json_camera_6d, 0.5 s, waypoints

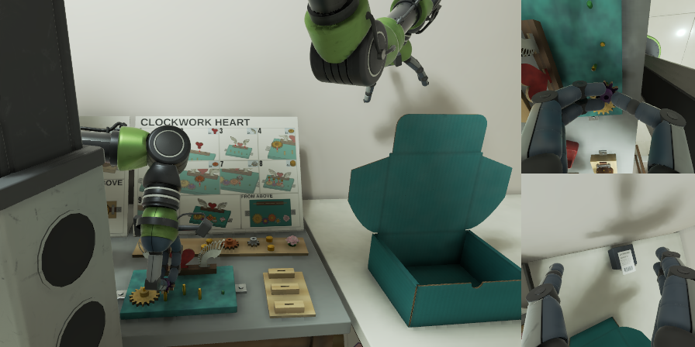R 352 -224 1011, 32 61 73, 94 -30 -16, 126, tips 0 -75 146, 12 74 147, -12 74 147. L -168 197 675, -2 94 34, -5 33 -94, 7, tips 0 13 129, 12 -11 130, -12 -11 130. Base. Camera 463, 3 -94 -33
{"right": {"position": [0.352, -0.224, 1.011], "rotation": [-0.126, -0.732, 0.670, 0.940, -0.305, -0.156], "gripper": 0.126, "thumb": [0.000, -0.075, 0.146], "index": [0.012, 0.074, 0.147], "middle": [-0.012, 0.074, 0.147]}, "left": {"position": [-0.168, 0.197, 0.675], "rotation": [0.999, 0.038, -0.036, -0.047, 0.335, -0.941], "gripper": 0.007, "thumb": [0.000, 0.013, 0.129], "index": [0.012, -0.011, 0.130], "middle": [-0.012, -0.011, 0.130]}, "base": [0.000, 0.000, 0.000]}

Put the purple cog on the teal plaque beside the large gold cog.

{"right": {"position": [0.352, -0.224, 1.011], "rotation": [-0.126, -0.732, 0.670, 0.939, -0.305, -0.156], "gripper": 0.126, "thumb": [0.000, -0.075, 0.146], "index": [0.012, 0.074, 0.147], "middle": [-0.012, 0.074, 0.147]}, "left": {"position": [-0.169, 0.208, 0.680], "rotation": [0.999, 0.033, -0.016, -0.026, 0.334, -0.942], "gripper": 0.004, "thumb": [0.000, 0.010, 0.128], "index": [0.012, -0.010, 0.129], "middle": [-0.012, -0.010, 0.130]}, "base": [0.000, 0.000, 0.000]}
